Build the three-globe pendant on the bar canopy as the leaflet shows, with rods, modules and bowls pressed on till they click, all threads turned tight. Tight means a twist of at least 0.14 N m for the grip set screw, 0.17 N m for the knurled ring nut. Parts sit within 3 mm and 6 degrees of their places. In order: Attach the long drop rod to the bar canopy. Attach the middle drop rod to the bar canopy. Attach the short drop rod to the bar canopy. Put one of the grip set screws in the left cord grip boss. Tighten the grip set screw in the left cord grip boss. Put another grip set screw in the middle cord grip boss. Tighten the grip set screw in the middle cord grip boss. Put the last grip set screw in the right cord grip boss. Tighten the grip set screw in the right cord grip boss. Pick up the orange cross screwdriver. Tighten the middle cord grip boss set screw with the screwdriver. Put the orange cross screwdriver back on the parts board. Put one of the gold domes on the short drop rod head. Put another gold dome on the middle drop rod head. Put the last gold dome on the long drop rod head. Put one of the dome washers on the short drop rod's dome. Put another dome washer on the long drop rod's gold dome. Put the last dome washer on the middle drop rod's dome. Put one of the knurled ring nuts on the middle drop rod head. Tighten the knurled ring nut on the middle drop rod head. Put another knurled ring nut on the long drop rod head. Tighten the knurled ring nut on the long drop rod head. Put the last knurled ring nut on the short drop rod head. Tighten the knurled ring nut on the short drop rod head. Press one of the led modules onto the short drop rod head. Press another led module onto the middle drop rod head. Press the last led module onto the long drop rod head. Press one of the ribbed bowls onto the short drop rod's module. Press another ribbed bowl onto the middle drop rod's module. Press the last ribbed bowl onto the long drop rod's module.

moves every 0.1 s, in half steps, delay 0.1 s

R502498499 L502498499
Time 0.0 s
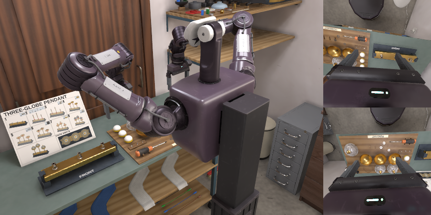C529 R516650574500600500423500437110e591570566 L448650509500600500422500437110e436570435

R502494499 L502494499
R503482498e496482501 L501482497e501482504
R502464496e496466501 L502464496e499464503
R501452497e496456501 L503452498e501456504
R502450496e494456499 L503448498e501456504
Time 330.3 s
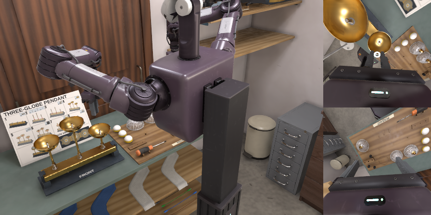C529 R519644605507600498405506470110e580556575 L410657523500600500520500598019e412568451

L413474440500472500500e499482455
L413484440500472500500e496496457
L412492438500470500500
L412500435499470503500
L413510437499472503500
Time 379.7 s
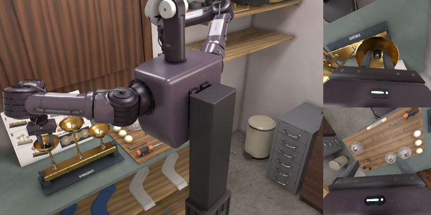C529 R507644597507600498405506471110e568556567 L364681492500600500408500460033e392589427

L502496499500394500500
L503498498500396500500e499502510
L501500497500404500500
L502498499500420500500
L503500498500454500500
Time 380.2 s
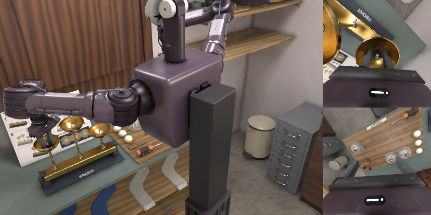C529 R507644597507600498405506471110e568555567 L364681493499600500470500404033e392589427

L502498499500486500500
L501498497500498500500
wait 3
L503498498500500500467
hold
L502498499
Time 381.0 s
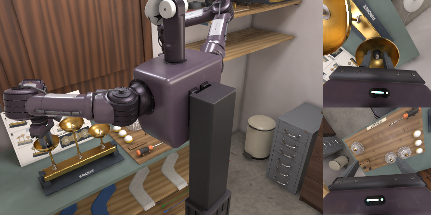C529 R507644597507600498405506471110e568555567 L364681492500600499484499401033e392591427

hold
hold
hold
L502498499500520500500e501492509
L502498499500554500500
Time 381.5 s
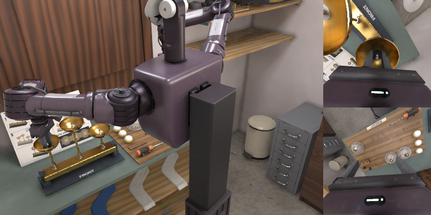C529 R507644597507600498405506471110e568555567 L364681493500600499481499402024e392591427

L502498499500582500500
L502498499502598499500e502484511
L502498499502604499500
L502498499500606500500
L502498499500608500500e503484515
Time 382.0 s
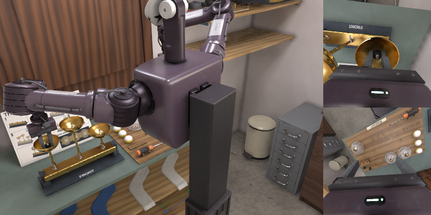C529 R507644597507600498405506471110e568556567 L364681492500600500414500450024e392587428

L502498499502608499500
L502498499502606499500
L503498501500606500500e501496509
L503498501500606500500e499506506
L502498499502608499500
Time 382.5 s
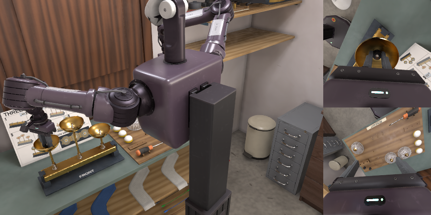C529 R507644597507600498405506471110e568556567 L364681492500600500413500549024e393583429

L503498498500608500500e500500507
L504498499500606500500
L503498498500606500500e500502507
L503498498500608500500
L503498498500608500500e499504510
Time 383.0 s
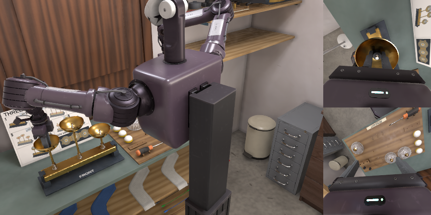C529 R507644597507600498405506471110e568556567 L364681493500600500497500600024e393583429

L503498498500606500500e498508508
L503498498500606500500
L503498498500608500500e499504510
L503498498500608500500
L503498498500606500500e499502510
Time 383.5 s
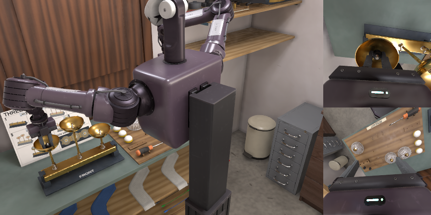C529 R507644597507600498405506471110e568556567 L364681493500600500590500544024e393583430

L503498498500606500500
L502498496500608500500e499504510
L503498498500604500500
L502498499499592498500e500500512
L502498499499566498500
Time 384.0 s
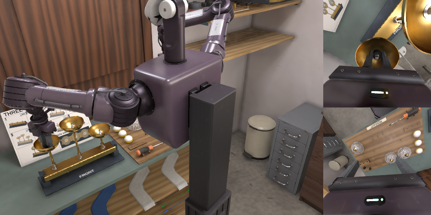C529 R507644597507600498405506471110e568556567 L364681493500600499591500458023e393583430

L503500498500530500500e499508506
hold
L503500498502504499500
hold
hold
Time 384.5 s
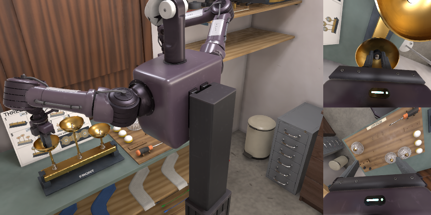C529 R507644597507600498405506471110e568556567 L364681493500600499581500441022e393584430

L502500499500504500511
hold
L503500498502502499500
hold
L501498497
hold
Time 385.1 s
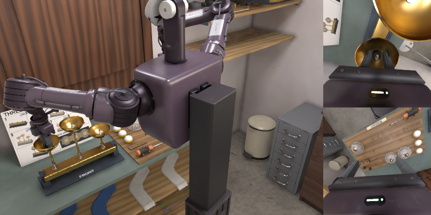C529 R507644597507600498405506471110e568556567 L364682493500600499580499441033e393584430

hold
hold
hold
L502476499
L503452498500498500507
L507430493500490500500
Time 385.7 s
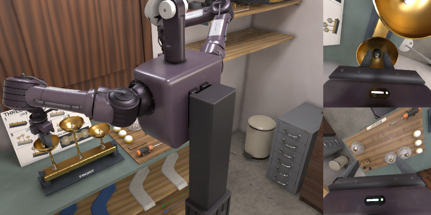C529 R507644597507600498405506471110e568556567 L364678493500600500580499440033e393583429

L518422484500478500500
L537444469500448500500
L555480452498420501500e505498446
L562504445498408501500e507500445
L563514447500406500500e507512445
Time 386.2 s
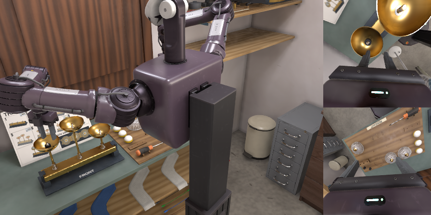C529 R507644597507600498405506471110e568556567 L373665485500600500599500484040e395579418

L563522447500406500500e507526445
L563526447500406500500e510530446
L564528448500406500500e512528452
L562528448500410500500e514528455
L554524455500422500500
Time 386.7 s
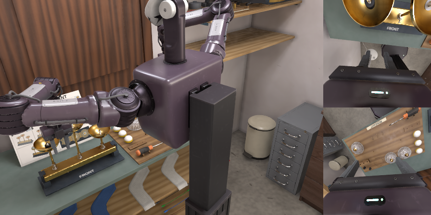C529 R507644597507600498405506471110e568556567 L392673469500600500568500573040e399587398

L542520465500438500500
L523512480500466500500
hold
hold
hold
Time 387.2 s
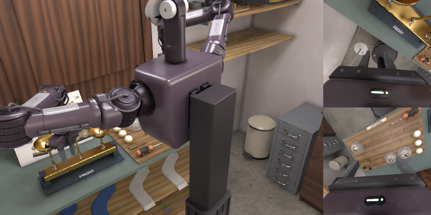C529 R507644597507600498405506471110e568556567 L398676465500600500544500590040e401590394

hold
L503498498 B500496493
B501488480
L506496501500500500500 B501479465
B501471452
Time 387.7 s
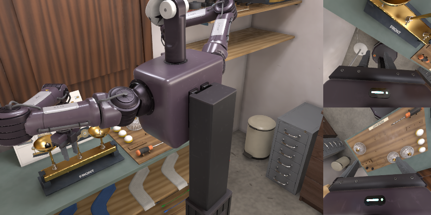C529 R517643600507600498403507476110e578556568 L401676474500600500549500587040e401590404

B501464442
B501459435
L503498498 B500457431
B500457430
B500459432
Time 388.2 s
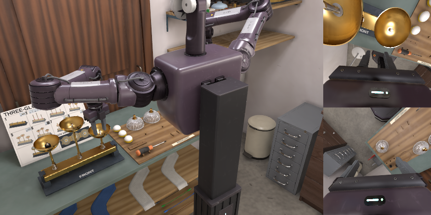C529 R571644612506600495400506501110e620556564 L427676519500600500569500572040e408590450

B500462437
B500466445
B501473456
B501481468
B501490482
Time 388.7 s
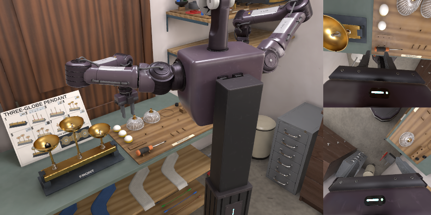C529 R611644611504600494402505520110e648556556 L452675547499600500582501558040e419590480

B501496492
B504494489
B509487475
B513480460
B516473448
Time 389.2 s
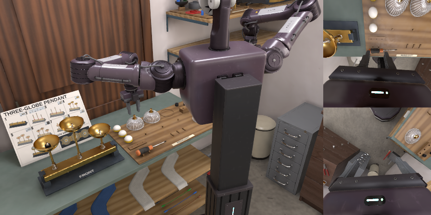C529 R625643609505600495404507529110e661555552 L461676560501600500586499550040e426590500

B519467439
B521464433
B522463430
B521463430
B520465433
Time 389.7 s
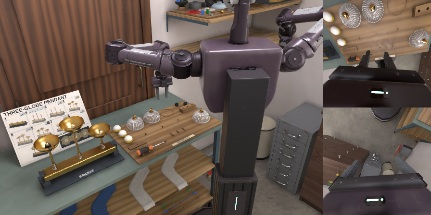C529 R670644604503600493414506550110e686556541 L499676594500600500596500529040e445590538

B518469439
B516473448
B513479460
B509486473
B504494487
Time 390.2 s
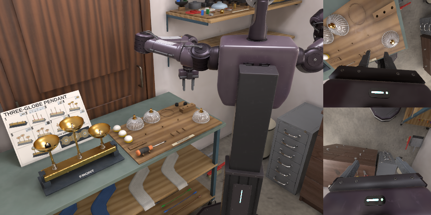C529 R705645591501600493425506566110e709556524 L535675615499600500600501509040e473590574

hold
hold
hold
hold
hold
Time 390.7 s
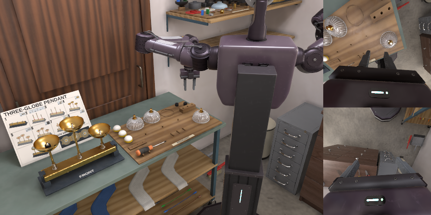C529 R705644589502600493426506567110e711556522 L535676616500600500600500508040e477590577

hold
hold
hold
hold
L498514518500494500500
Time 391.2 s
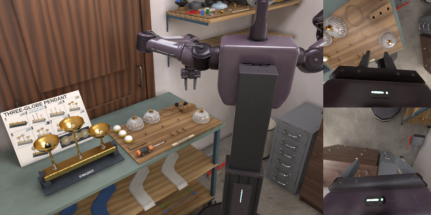C529 R706644589502600493426506567110e711556522 L536676616500600500600500508040e477590577

L500532540500486500500
L499550558500480500500
L498560570500476500500
L500562577502476499500
L498562578502474499500
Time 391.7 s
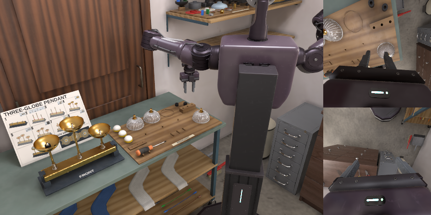C529 R706644590502600493426506567110e711556522 L536690633500600499596500526040e485591589

L497564576503474501500e555512555
L499564575503474501500
L499562579502474499500
L500562577502474499500
L500556569502476499500
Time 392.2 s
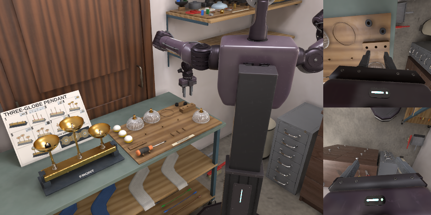C529 R706644590502600493426506567110e711556522 L535706653500600499588500548040e497596600

L501546559502480499500
L499532542503486501500
L499520524501490502500
L499508510
hold
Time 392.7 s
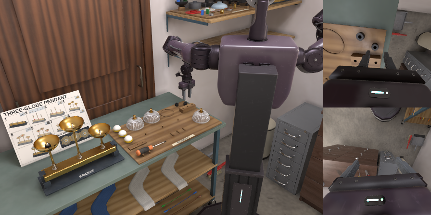C529 R706644590502600493426506567110e711556521 L535717666500600499580500560040e511605608

hold
L499498498
hold
hold
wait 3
L501498497
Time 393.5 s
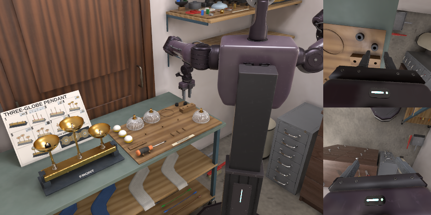C529 R706644590502600493426506567110e711556522 L535717666500600500580500560040e511605608

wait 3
L492514495
L485530495502500499500
L485538495
L491540497
L496532498
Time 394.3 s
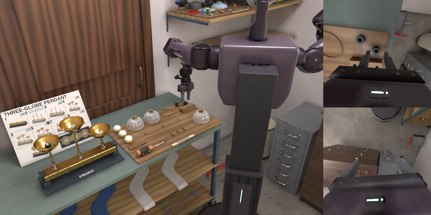C529 R706644590502600493426506567110e711556522 L533723666500600500580500560040e512609608

L498520497
L499508496
hold
hold
L499498498500500500460
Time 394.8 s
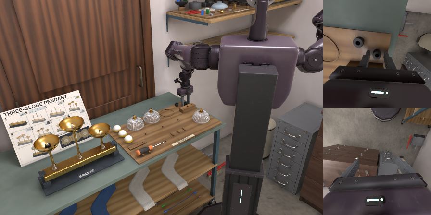C529 R706644590502600493426506567110e711556522 L533728665500600500580500560040e514612608

hold
hold
hold
hold
hold
